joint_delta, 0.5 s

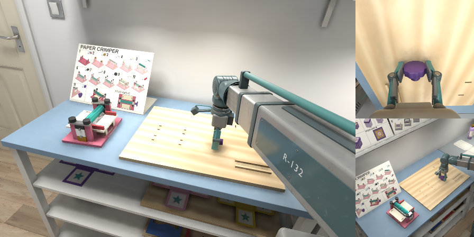R joints 69 83 73 73 0 -83 -70, 260 -563 38, 0 0 -100, 1 -100 0, 49. Torso joints 635. Base. Camera 279 109 529, 17 -84 -52, -97 -23 5

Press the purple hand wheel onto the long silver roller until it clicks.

R468565509509502440602491 B500500500
